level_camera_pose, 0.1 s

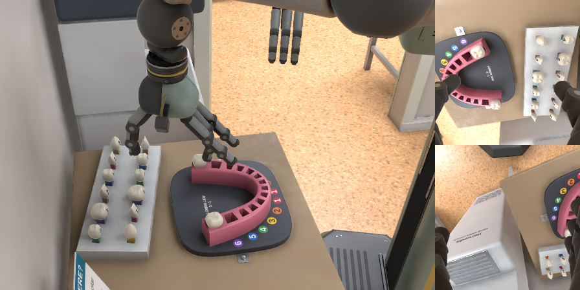R 153 520 1007, 0 100 0, -12 0 -99, 126, tips 0 -75 145, 23 74 147, 0 74 147, -23 74 147. L -68 541 652, -1 100 0, -99 -1 11, 104, tips 0 62 146, 23 -102 130, 0 -59 147, -23 -102 130. Camera 790, 1 63 78, 100 -2 0
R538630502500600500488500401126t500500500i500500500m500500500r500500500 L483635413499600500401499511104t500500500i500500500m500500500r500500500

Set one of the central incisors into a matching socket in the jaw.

L483635413499600501401499511089t500494500i500499499m500511500r500499499
